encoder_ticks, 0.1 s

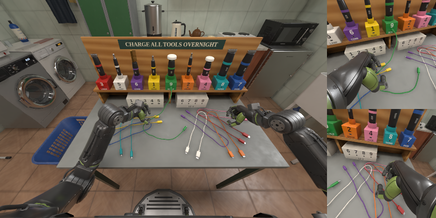R joints -1 57 8 121 57 -64 48, 457 -325 113, 17 43 -89, 96 -27 5, 17, tips 17 25 106, 17 69 107, 6 44 74, -10 40 66, -21 39 59. L joints 24 19 -21 125 29 -87 52, 465 72 117, 5 -53 -85, -100 -5 -3, 16, tips 17 -25 106, 17 -69 108, 6 -43 74, -10 -40 66, -21 -39 59. Torso joints 386. Base. Head 0 46. Camera 102 4 556, 69 0 -72, 0 -100 0
2040,2701,2138,3420,2695,1316,2589,17,17,25,106,17,69,107,6,44,74,-10,40,66,-21,39,59,2317,2263,1806,3467,2380,1059,2638,16,17,-25,106,17,-69,108,6,-43,74,-10,-40,66,-21,-39,59,386,0,0,2048,2048,2570

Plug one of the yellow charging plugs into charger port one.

2037,2701,2142,3416,2700,1319,2584,16,17,25,106,18,69,107,6,44,75,-10,41,66,-21,39,59,2319,2260,1802,3466,2376,1057,2640,17,17,-25,106,17,-68,107,6,-44,73,-10,-40,66,-21,-39,59,386,0,24,2049,2047,2569
